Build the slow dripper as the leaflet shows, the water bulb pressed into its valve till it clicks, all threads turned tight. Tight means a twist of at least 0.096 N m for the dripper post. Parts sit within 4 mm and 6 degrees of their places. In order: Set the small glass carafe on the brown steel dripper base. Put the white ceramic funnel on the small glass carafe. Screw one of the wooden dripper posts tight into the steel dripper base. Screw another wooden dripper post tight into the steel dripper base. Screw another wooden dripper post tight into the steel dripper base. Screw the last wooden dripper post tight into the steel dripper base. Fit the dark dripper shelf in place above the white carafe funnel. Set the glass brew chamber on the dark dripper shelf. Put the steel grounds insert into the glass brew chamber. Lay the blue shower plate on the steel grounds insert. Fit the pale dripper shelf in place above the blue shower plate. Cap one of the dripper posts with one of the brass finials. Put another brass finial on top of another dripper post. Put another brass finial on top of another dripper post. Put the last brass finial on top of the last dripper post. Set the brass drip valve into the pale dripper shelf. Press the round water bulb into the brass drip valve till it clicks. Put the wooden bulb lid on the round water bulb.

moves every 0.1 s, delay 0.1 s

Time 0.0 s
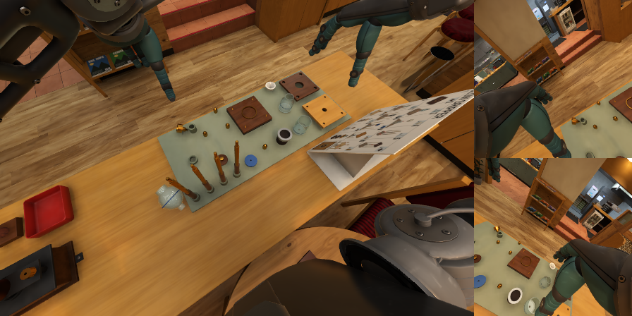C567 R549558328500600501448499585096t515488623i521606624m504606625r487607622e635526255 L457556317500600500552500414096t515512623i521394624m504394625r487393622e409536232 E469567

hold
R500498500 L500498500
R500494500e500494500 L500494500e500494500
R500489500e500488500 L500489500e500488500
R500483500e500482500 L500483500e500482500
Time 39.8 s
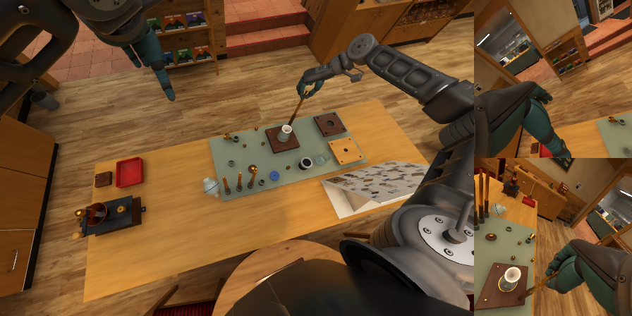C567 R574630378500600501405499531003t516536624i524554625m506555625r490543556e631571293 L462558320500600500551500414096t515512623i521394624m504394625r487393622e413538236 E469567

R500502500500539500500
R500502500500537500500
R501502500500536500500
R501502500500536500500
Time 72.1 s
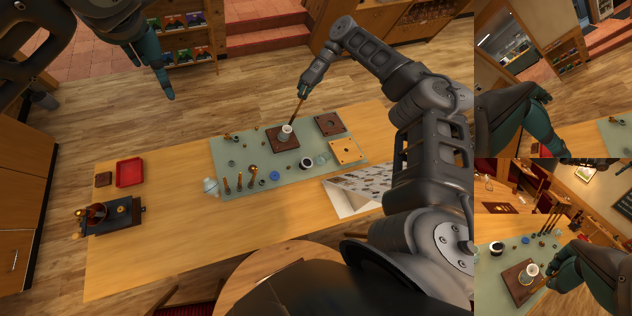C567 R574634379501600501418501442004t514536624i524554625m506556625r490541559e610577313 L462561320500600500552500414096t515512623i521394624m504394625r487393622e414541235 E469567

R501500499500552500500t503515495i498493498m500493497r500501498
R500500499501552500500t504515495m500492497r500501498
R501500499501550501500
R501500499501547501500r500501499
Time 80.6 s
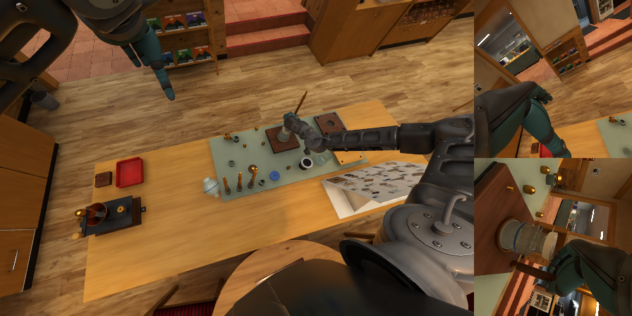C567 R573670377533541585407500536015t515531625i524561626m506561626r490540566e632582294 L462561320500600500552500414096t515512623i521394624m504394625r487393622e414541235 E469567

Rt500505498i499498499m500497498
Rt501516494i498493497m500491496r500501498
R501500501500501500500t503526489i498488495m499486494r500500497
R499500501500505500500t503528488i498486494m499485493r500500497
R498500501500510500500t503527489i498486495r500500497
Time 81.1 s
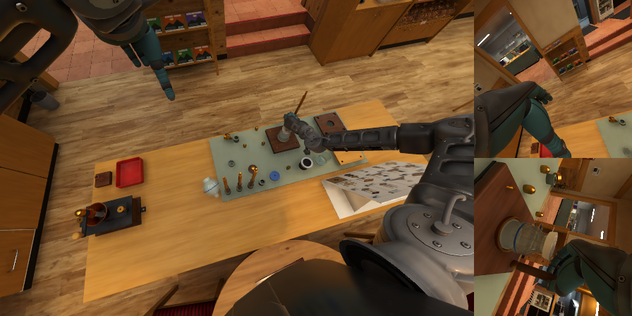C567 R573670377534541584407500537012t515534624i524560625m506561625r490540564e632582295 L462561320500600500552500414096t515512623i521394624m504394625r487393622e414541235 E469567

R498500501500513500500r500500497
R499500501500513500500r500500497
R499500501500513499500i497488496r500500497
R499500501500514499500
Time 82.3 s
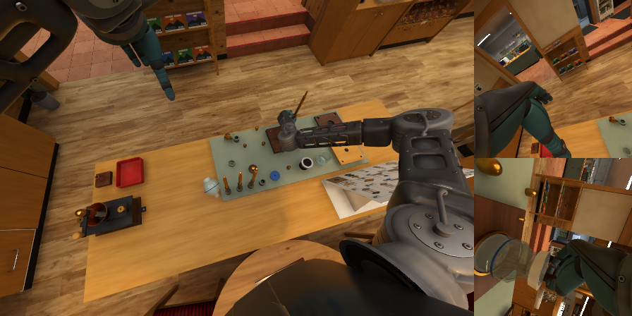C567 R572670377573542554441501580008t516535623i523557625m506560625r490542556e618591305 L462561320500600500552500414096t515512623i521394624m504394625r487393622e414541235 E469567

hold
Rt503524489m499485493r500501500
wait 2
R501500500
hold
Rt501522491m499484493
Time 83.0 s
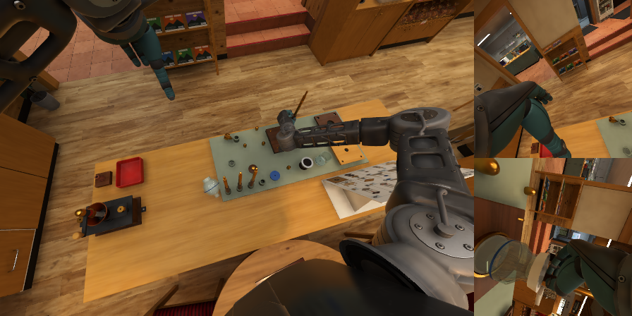C567 R572670377574542553441500581007t516537623i523557625m507561625r490543556e617591306 L462561320500600500552500414096t515512623i521394624m504394625r487393622e414541236 E469567

Rt500518493i499492497m499484493
Rt500516494i499493497m498486494
Rt500508498i500497499m499494498
Rt500500499i500501500m500501500
Rt500497500i500504501m501503500
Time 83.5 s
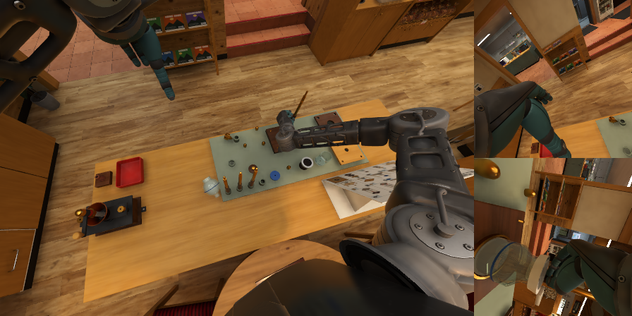C567 R571670377574542553441501581002t517539622i523554624m507560625r490543556e616591306 L462561320500600500552500414096t515512623i521394624m504394625r487393622e414541236 E469567

Rt500495500i500506501m500505500
Rt499489501i500512501m499509500r500499503
Rt498486502i501514501m499508500r500499505
Ri501512501m499504500r500499505
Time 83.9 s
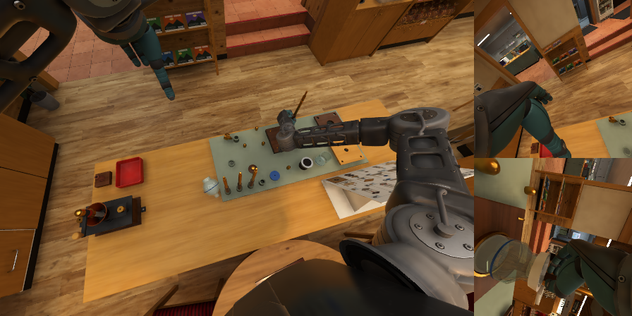C567 R572670377574541553442500581019t517531623i523564625m507567625r490542558e616591306 L462561320500600500552500414096t515512623i521394624m504394625r487393622e414541236 E469567

Rt499495501i501504500r500499505
Ri500499500m500499500r500499505
Rt500501500r500499504
hold
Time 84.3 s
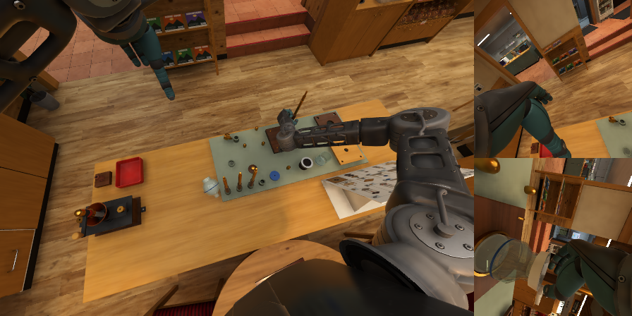C567 R572670377574541553442500581031t515524624i524570625m506569625r490541565e617591306 L462561320500600500552500414096t515512623i521394624m504394625r487393622e414541235 E469567

hold
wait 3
R502500501500496500500
R505500501500490500500
R507500500500485500500
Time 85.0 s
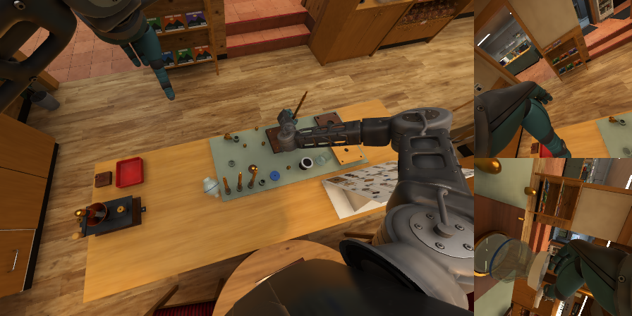C567 R572670378572541556438500579030t515525624i523569625m506569625r490541566e617591306 L462561320500600500552500414096t515512623i521394624m504394625r487393622e414541235 E469567

R505500499500483500500
R504500499500481500500
R503500499500481501500
R504500500500481501500
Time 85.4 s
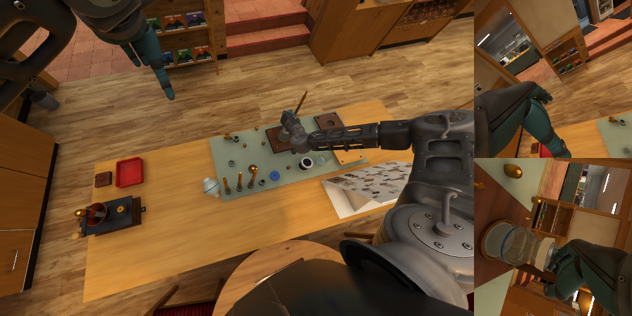C567 R574669378555541573420500560030t515525624i523569625m506569625r490541566e625587300 L462561320500600500552500414096t515512623i521394624m504394625r487393622e414541235 E469567

R504500500500482500500
R504500499500485500500
R503501499500488500500
hold
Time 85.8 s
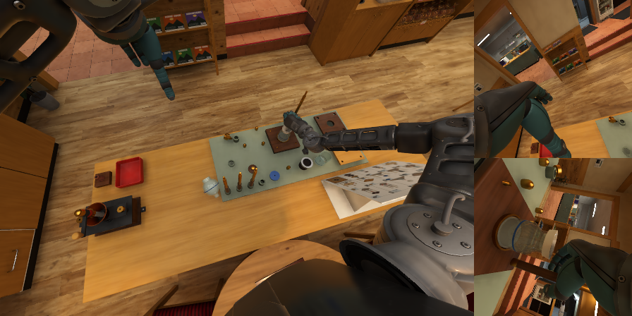C567 R574669378536541584408500540030t515525624i523569625m506569625r490541566e631582295 L462561320500600500552500414096t515512623i521394624m504394625r487393622e414541235 E469567

R501500500500498500500
hold
hold
hold
hold
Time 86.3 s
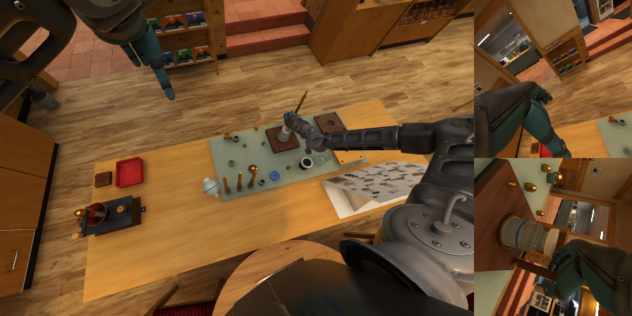C567 R575669378533541585407500536030t515525624i523569625m506569625r490541566e632582294 L462561320500600500552500414096t515512623i521394624m504394625r487393622e414541235 E469567

hold
R498499500t500504500i500495500m500495500
R496499500500500501500
Ri500495500m500495500
R499500500t500503500i500495500m500495500
Rt499503500i500495500m500495500
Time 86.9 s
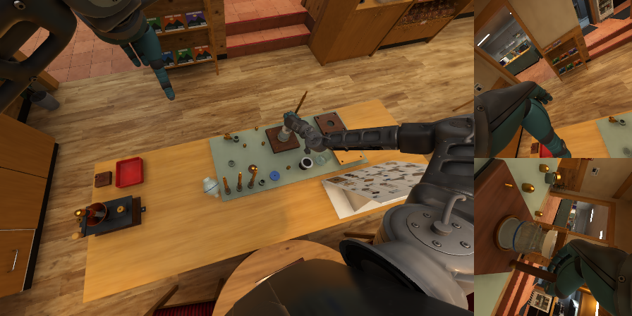C567 R574669378533542585407499536021t516528624i523564625m506564625r490541566e632582294 L462561320500600500552500414096t515512623i521394624m504394625r487393622e414541235 E469567

Rt499503500i500495500m500495500
Rt500503500i500500499m500494500
Rt500501500i500499499m500499499
Rt501511497i499493498m500495497r500500499
Rt502521492i498488496m499490494r500500497
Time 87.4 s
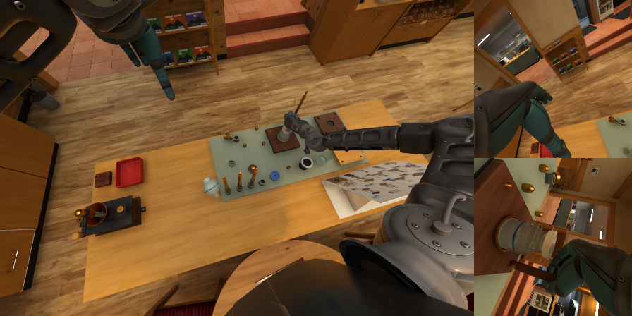C567 R574669378533542585407499536015t515530624i524561625m506559626r490541566e632582294 L462561320500600500552500414096t515512623i521394624m504394625r487393622e414541235 E469567

R499500500500505500500t503528489i497485495m499486493
R498500500500510500500t503526489r500500497
R498500501500513500500t503526489i498484494m499486493r500500497
R498499501500514500500t504527489i498485495
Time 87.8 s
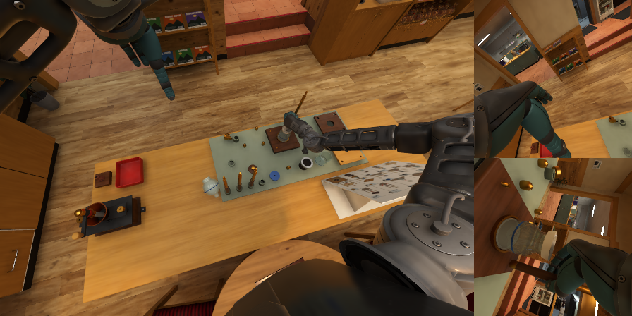C567 R573669378538542582410499543011t514533624i523560625m506558625r490541563e630583296 L462561320500600500552500414096t515512623i521394624m504394625r487393622e414541235 E469567

R498499500500514499500r500500497
R498500500500513499500
R498500500500513500500i498485494m500488494r500501497
R498500499500514500500
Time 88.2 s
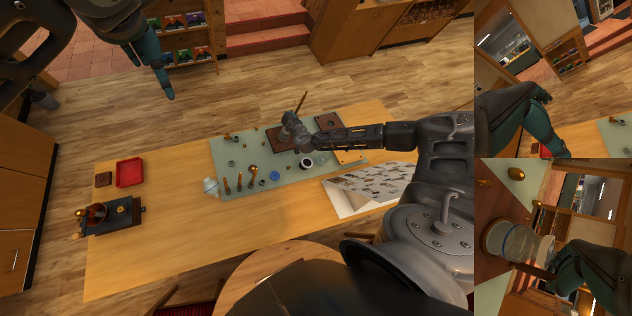C567 R574669379554542573419499559011t514533624i523559625m505557625r490541559e626586299 L462561320500600500552500414096t515512623i521394624m504394625r487393622e414541235 E469567

R497500499500513500500e485506512
R497500499500513500500r500501498
R497500499500513500500
R496500498500513499500
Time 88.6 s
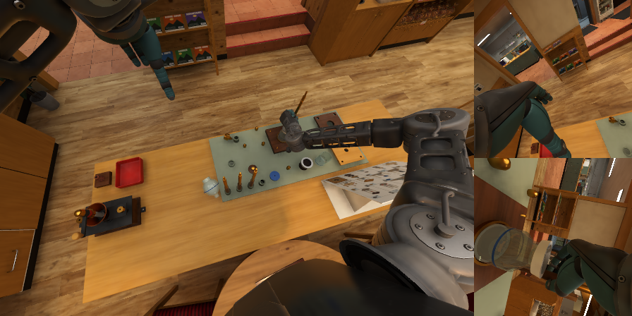C567 R574669379567542562432499574009t515534624i524560625m505556624r490542557e621589303 L462561320500600500552500414096t515512623i521394624m504394625r487393622e414541235 E469567

R495500497500508500500
hold
hold
Ri497483493m501491495r499501500
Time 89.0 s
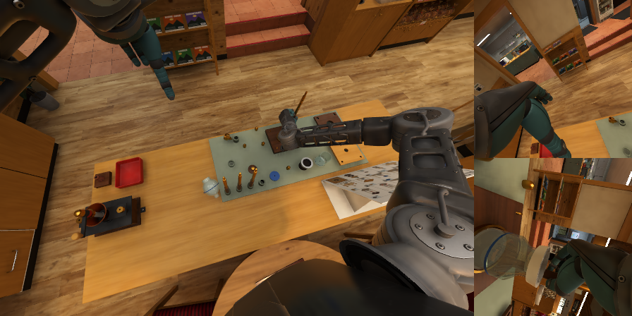C567 R574669379574542553442499581007t515535623i524560625m505556624r490542556e617591305 L462561320500600500552500414096t515512623i521394624m504394625r487393622e414541235 E469567

hold
hold
R499501499500500500500
hold
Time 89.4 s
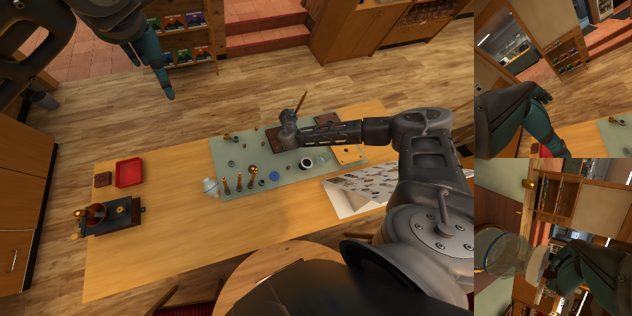C567 R574669379574542553442499581007t516536623i524560625m507556624r489543556e617591305 L462561320500600500552500414096t515512623i521394624m504394625r487393622e414541235 E469567

Rt502524490i497481493m498490496
hold
Ri496481492m499494498
hold
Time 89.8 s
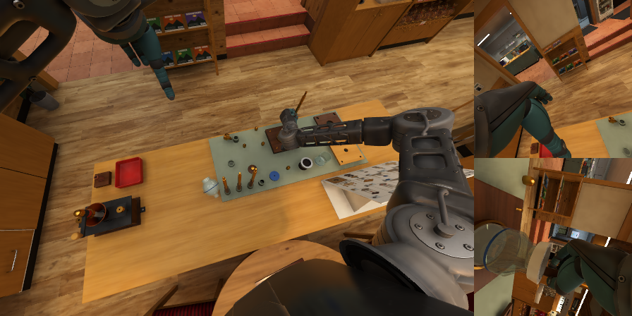C567 R576669379574541553442499582000t516539622i525558625m505550622r489543556e617591305 L462561320500600500552500414096t515512623i521394624m504394625r487393622e414541235 E469567

hold
Rt501514495i498488496m500498499
Rt500502500i500498500m500499500
Rt500498500i501502500m500502500
Rt500497500i500503500m500504500
Rt500492500i500507499m500511500r500499502
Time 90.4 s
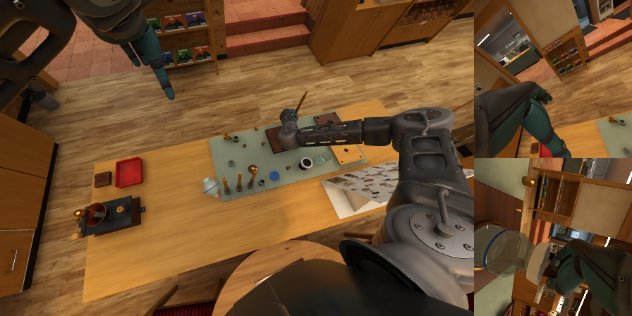C567 R575669379574541553442499582005t515537623i525561626m505552624r489543556e617591305 L462561320500600500552500414096t515512623i521394624m504394625r487393622e414541235 E469567

Rt501487500i500510499m500517500r500499505
Rt501487501i499509499m501517500
Rt500494501i499504500m501510501r501499505
Rt500499501i499500500m501501501r501499505
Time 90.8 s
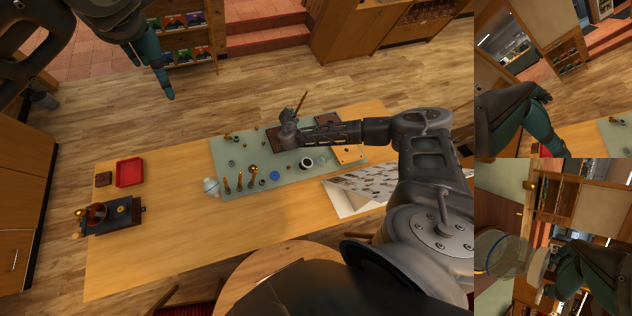C567 R574669379574542553442499581032t515523624i524571625m506571624r489542560e617591306 L462561320500600500552500414096t515512623i521394624m504394625r487393622e414541236 E469567

Rr500499504
Rt500501500i500499500r500499503
hold
hold
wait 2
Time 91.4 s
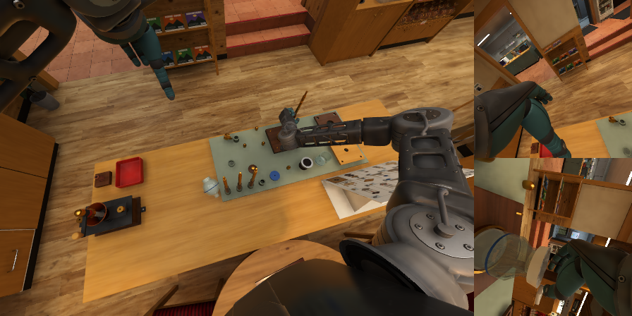C567 R574669379574542553442499581031t515524624i524570625m506570625r490540566e617591306 L462561320500600500552500414096t515512623i521394624m504394625r487393622e414541235 E469567

hold
R498500498499495500500
R497500497499490500500
R499500497500485500500
R501500497500482500500
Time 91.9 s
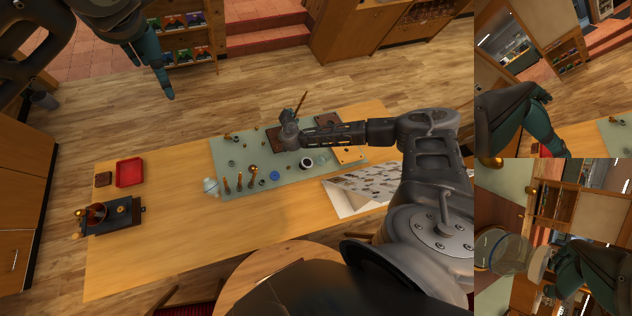C567 R573669378568542560434500575030t515524624i524570625m506570625r490540566e619590304 L462561320500600500552500414096t515512623i521394624m504394625r487393622e414541235 E469567

R503500497500481500500
R503500498500481500500
R502501498500481500500
R502501498500482500500
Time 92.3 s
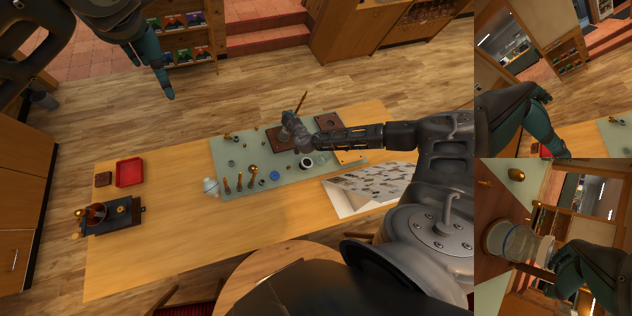C567 R573669378550541576416500555030t515524624i524570625m506570625r490540566e627585299 L462561320500600500552500414096t515512623i521394624m504394625r487393622e414541235 E469567

R503500498500485500500
R502500499499488500500
hold
R500500500500498500500
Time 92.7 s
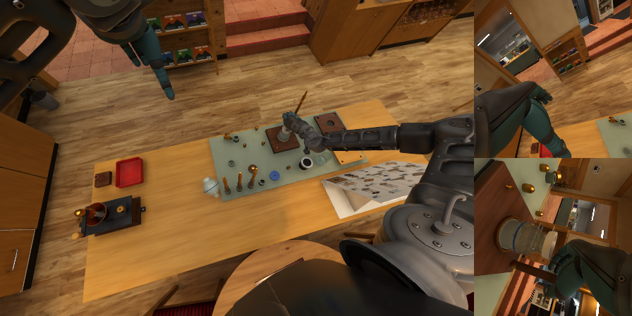C567 R574669378533542585407500536030t515524624i524570625m506570625r490540566e632582295 L462561320500600500552500414096t515512623i521394624m504394625r487393622e414541235 E469567

R500500500
hold
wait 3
Rt500504500i500496500m500496500
R500500501
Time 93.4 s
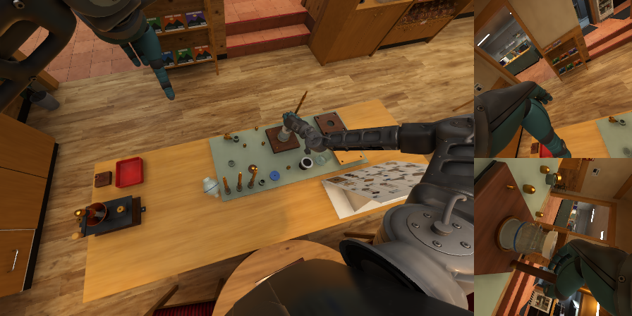C567 R574669378533542585407500536030t515524624i524569625m506570625r490540566e632582294 L462561320500600500552500414096t515512623i521394624m504394625r487393622e414541235 E469567

Rt500504500i500496500m500496500
Rt500504500i500496500m500496500
Ri500496500m500496500
Rt499504500i500496500m500496500
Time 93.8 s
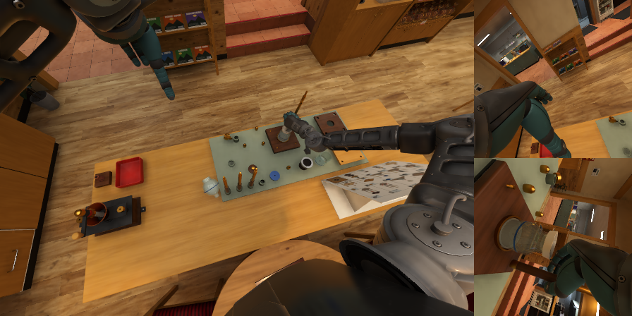C567 R574669378533542585407500536019t516529624i524564625m506564625r490540566e632582294 L462561320500600500552500414096t515512623i521394624m504394625r487393622e414541235 E469567

Rt499504500i500496500m500496500
Rt500501500i500496500m500496500
Ri499500500m500499500
R501500500500501501500t501512496i499495498m500496498r500500499
R500500501500505501500t502524491i498490496m499491495r500500497
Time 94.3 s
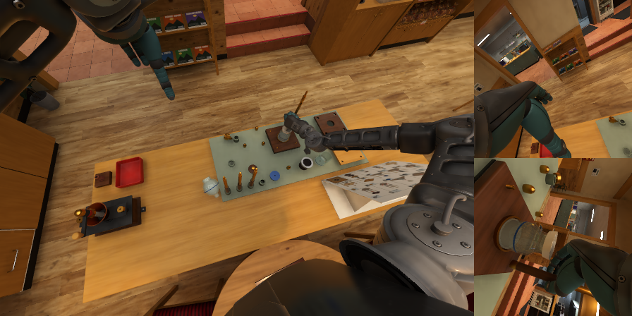C567 R574669378533542585407500536015t515531625i524561626m506561625r490540566e632582294 L462561320500600500552500414096t515512623i521394624m504394625r487393622e414541235 E469567

R499500501500510500500t503529488i498486495m499487494
R498499501500513499500t503527489m499487494r500500497
R498499501500514500500i498486495r500500497
R498499501501513500500
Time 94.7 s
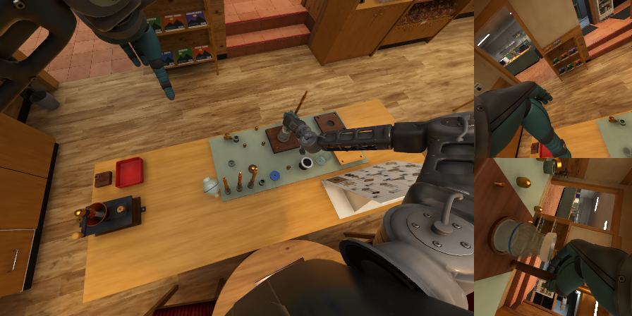C567 R574669378545542579413500549012t515533624i524560625m506559625r490540562e630583296 L462561320500600500552500414096t515512623i521394624m504394625r487393622e414541235 E469567

R498500501501513500500t504528488i497487495r500500497
R498500501500514499500
R498500500500514499500r500501497
R498499500500513500500e486506511
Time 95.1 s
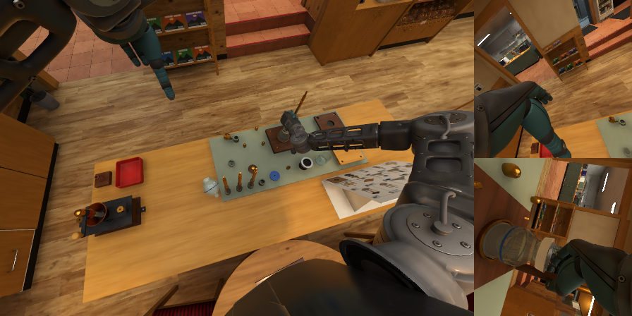C567 R573669378559542569424500565011t515533624i523560625m506559624r490540559e625587300 L462561320500600500552500414096t515512623i521394624m504394625r487393622e414541235 E469567

R498499500500513500500
R497500500500513500500r500501499
R496500499500512500500
R496500498500508500500
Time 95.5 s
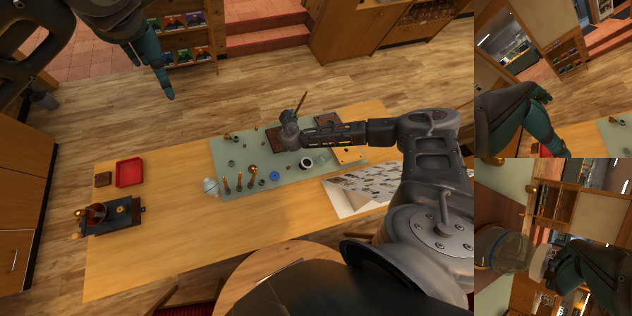C567 R574669379571542557438499578009t515535624i523560625m506558624r490542557e619590304 L462561320500600500552500414096t515512623i521394624m504394625r487393622e414541235 E469567

hold
Rt502525489i498485494m500490495r500501499
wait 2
R499501499500500500500
hold
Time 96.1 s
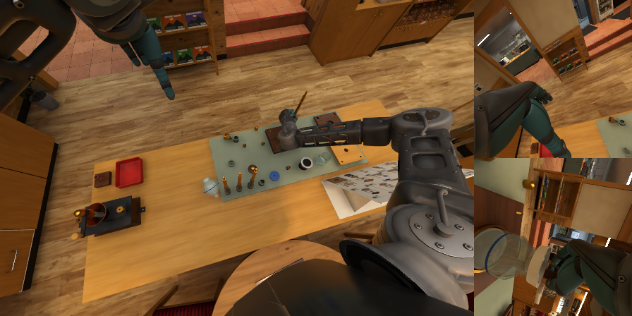C567 R574669379574541553442499582008t516536623i524561625m507558624r490543556e617591305 L462561320500600500552500414096t515512623i521394624m504394625r487393622e414541235 E469567

hold
hold
R500500500500500500500
hold
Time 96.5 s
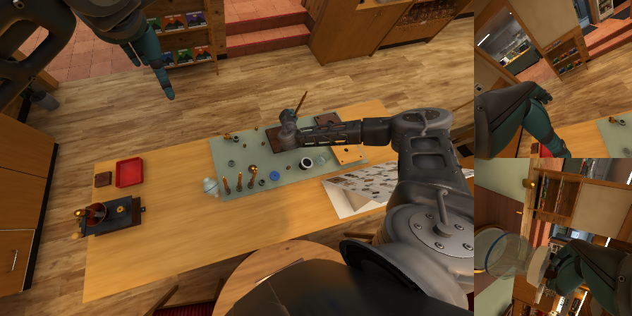C567 R575669379574541553442499582008t516536623i524561625m507557624r490543555e617591305 L462561320500600500552500414096t515512623i521394624m504394625r487393622e414541235 E469567

hold
Rt502520492i497483494m499494498
hold
hold
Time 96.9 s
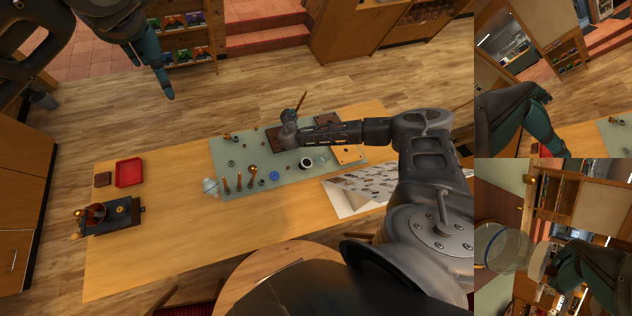C567 R576669379575541552443499582000t515542622i523559625m506552622r490543555e617591305 L462561320500600500552500414096t515512623i521394624m504394625r487393622e414541235 E469567

Rt503520491i498482493m499495498
hold
Rt501511496i499491497m500498499
Rt499500500i499500500m500501500
Rt500498500i499502500m501503500
Rt500497500i499504500m501505500
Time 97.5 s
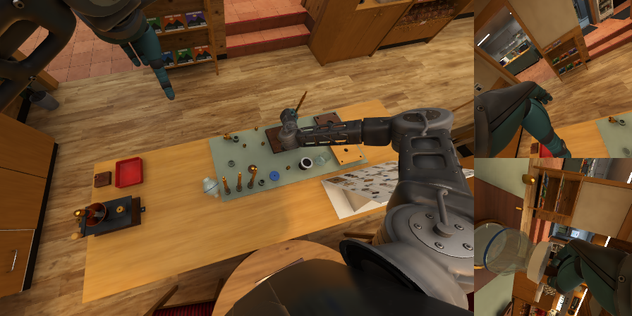C567 R576669379575541552443499582000t515540623i523559625m506551622r490543555e617591305 L462561320500600500552500414096t515512623i521394624m504394625r487393622e414541235 E469567

Rt500489501i500510500m501514501r500499502
Rt501487501i500512500m500516502r500498506
Rt501488501i501506500m500516501r500498508
R500500500t501494501i501500500m500506501r500498506
